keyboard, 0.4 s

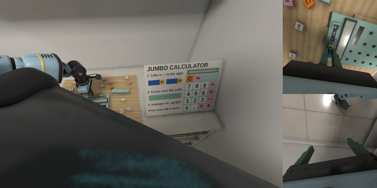R 309 979 -212, 0 100 1, -44 0 90, 110. L -317 574 437, 1 100 0, 11 0 -99, 13. Base. Head 26 52. Camera 1424, 0 79 61, 100 0 0

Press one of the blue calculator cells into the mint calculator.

L> a1 f13 x13
